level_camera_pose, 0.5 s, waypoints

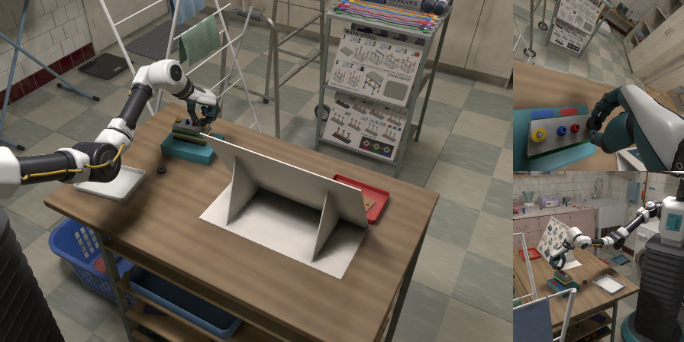R -166 865 1247, -1 100 -1, 84 1 54, 20, tips 13 29 124, 23 64 125, 6 63 124, -9 40 59, -21 40 54. Base. Camera 993, 0 65 76, 100 1 0
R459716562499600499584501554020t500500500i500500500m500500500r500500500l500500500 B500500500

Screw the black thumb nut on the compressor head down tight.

R458716562500600500600500503019t500499500i500501500m500501500r500500499l499501500
